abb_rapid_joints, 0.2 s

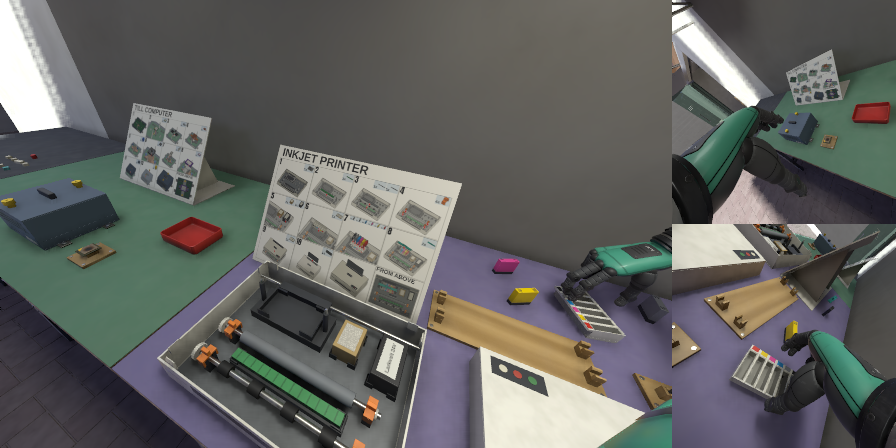R joints 67 92 -68 40 133 -99 -111, 299 -686 61, -1 2 -100, 48 88 1, 82, tips 14 -1 124, 24 95 125, 6 95 126, -10 40 66, -22 40 59. L joints 78 70 -19 104 68 -88 20, 532 394 374, 34 1 -94, -94 -1 -34, 96, tips 15 12 123, 21 -106 124, 4 -106 125, -13 -107 122, -28 -104 102. Torso joints 197. Base. Camera 170 -31 440, 77 -30 -56, -32 -94 6
T_ROB_R: MoveAbsJ [67.3,91.6,-67.5,40.2,133.0,-99.4,-111.5], vmax, fine, tool0;
T_ROB_R: g_MoveTo 81.5;
T_ROB_R: Set_thumb [14.5,-1.5,124.4];
T_ROB_R: Set_index [23.8,95.0,125.4];
T_ROB_R: Set_middle [6.4,95.1,125.6];
T_ROB_R: Set_ring [-10.3,40.1,65.6];
T_ROB_R: Set_little [-21.8,39.6,59.2];
T_ROB_L: MoveAbsJ [77.6,70.1,-18.9,104.4,68.3,-87.9,20.2], vmax, fine, tool0;
T_ROB_L: g_MoveTo 96.0;
T_ROB_L: Set_thumb [15.1,12.0,123.1];
T_ROB_L: Set_index [21.1,-105.7,124.2];
T_ROB_L: Set_middle [4.0,-106.2,125.3];
T_ROB_L: Set_ring [-12.5,-106.9,121.6];
T_ROB_L: Set_little [-28.1,-104.4,102.2];
Set_torso [196.9];
Set_base [0.0,0.0,0.0];

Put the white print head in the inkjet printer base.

T_ROB_R: MoveAbsJ [67.3,91.7,-67.5,40.5,132.7,-99.1,-111.2], vmax, fine, tool0;
T_ROB_R: g_MoveTo 81.4;
T_ROB_R: Set_thumb [14.5,-1.4,124.4];
T_ROB_R: Set_index [23.8,95.1,125.4];
T_ROB_R: Set_middle [6.4,95.2,125.6];
T_ROB_R: Set_little [-21.9,39.7,58.7];
